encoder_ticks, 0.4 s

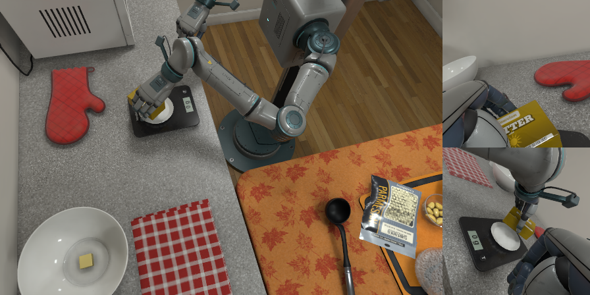R joints 144 33 63 122 78 51 -133, 454 49 132, 12 9 -99, 83 55 14, 0, tips 21 45 80, 18 50 119, 6 37 88, -9 31 78, -20 32 71. L joints 78 49 117 103 -104 -102 117, 649 185 93, 28 -22 -94, -83 -55 -12, 57, tips 14 -8 123, 21 -81 123, 4 -80 122, -13 -80 119, -29 -102 98. Torso joints 734. Camera 635 725 849, -20 -38 -90, -95 31 8
3681,2428,2761,3441,2933,2633,534,0,21,45,80,18,50,119,6,37,88,-9,31,78,-20,32,71,2937,2609,3377,3215,869,889,3375,57,14,-8,123,21,-81,123,4,-80,122,-13,-80,119,-29,-102,98,734

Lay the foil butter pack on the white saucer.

3682,2428,2761,3443,2931,2633,536,0,21,45,80,18,49,119,7,36,87,-9,31,79,-20,33,71,2924,2642,3364,3283,879,885,3406,43,15,-34,118,20,-65,122,4,-74,121,-12,-76,119,-29,-103,98,735
